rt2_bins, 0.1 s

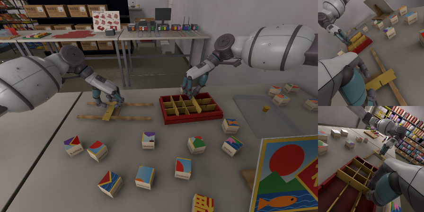R 732 -360 56, -4 12 -99, 13 98 12, 0, tips 22 47 153, 31 64 154, 6 63 155. L 807 28 22, 0 0 -100, 37 93 0, 20, tips 24 -30 134, 25 -86 136, 9 -55 92. Base. Camera 267 -28 429, 73 -25 -63, -33 -94 0

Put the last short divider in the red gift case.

0 128 128 128 128 128 128 254 128 128 128 128 128 128 128 128 128 128 128 126 128 129 129 212 128 128 128 128 128 128 128 128 128 128 128 128
